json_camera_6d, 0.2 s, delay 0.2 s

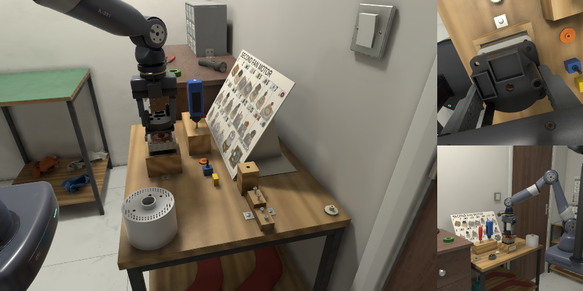R -162 -69 758, 1 87 50, 98 -12 19, 68. Base. Camera 468, -1 -87 -50
{"arm": {"position": [-0.162, -0.069, 0.758], "rotation": [-0.219, -0.486, 0.846, 0.976, -0.117, 0.185], "gripper": 0.068}, "base": [0.000, 0.000, 0.000]}

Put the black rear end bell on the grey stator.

{"arm": {"position": [-0.161, -0.064, 0.761], "rotation": [-0.216, -0.486, 0.847, 0.976, -0.115, 0.183], "gripper": 0.056}, "base": [0.000, 0.000, 0.000]}
